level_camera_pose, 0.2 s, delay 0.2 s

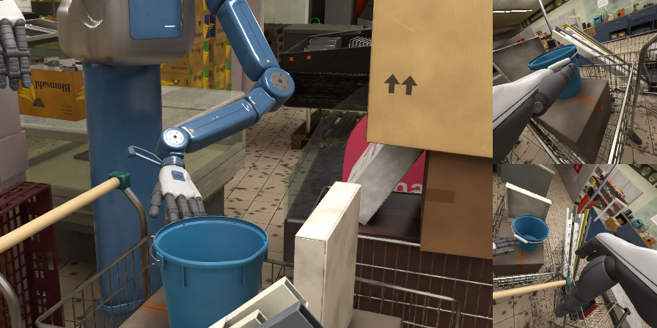R -503 209 1305, 0 100 0, 55 0 -84, 136, tips 21 -15 175, 30 148 177, 6 149 178, -18 150 173, -40 147 146. L -214 646 1429, -19 92 -34, -44 23 87, 42, tips 79 -147 106, 38 -204 137, 6 -218 144, -25 -206 138, -56 -171 126. Camera 1569, 0 30 95, 100 -1 0
R374552576500600500555500416136t500500500i500500500m500500500r500500500l500500500 L446662607481592466456523587042t500500500i500500500m500500500r500500500l500500500

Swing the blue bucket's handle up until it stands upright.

L448652606481592466456523587042t500499500i500500501l499497495
